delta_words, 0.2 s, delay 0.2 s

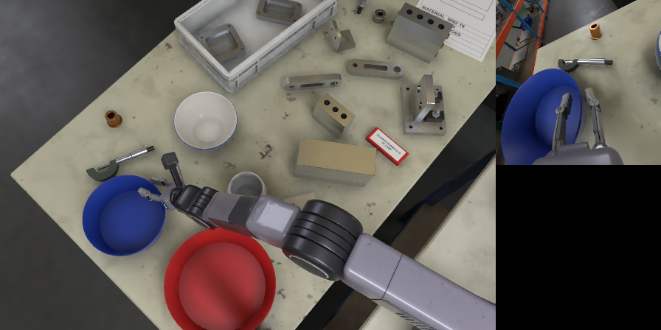R -213 897 273, -68 62 39, 61 19 77, 24. Camera 1860, -1 94 34, 100 1 0

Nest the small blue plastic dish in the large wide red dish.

R right 0 tipaway 0 close 24
